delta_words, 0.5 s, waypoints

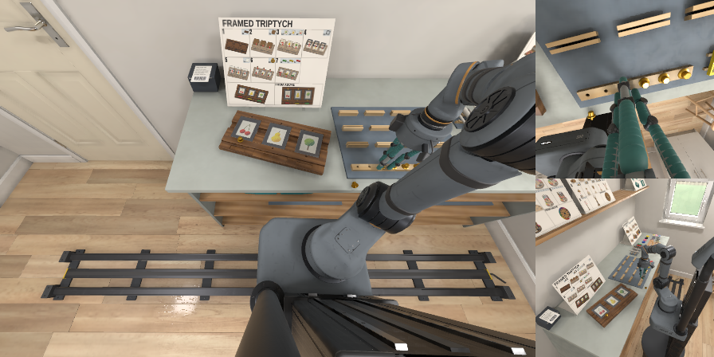R 406 525 333, 0 100 0, 86 0 50, 26. Base. Camera 564, 0 89 47, 100 0 0

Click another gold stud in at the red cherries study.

R down 4 tipaway 0 close 19 B500500500
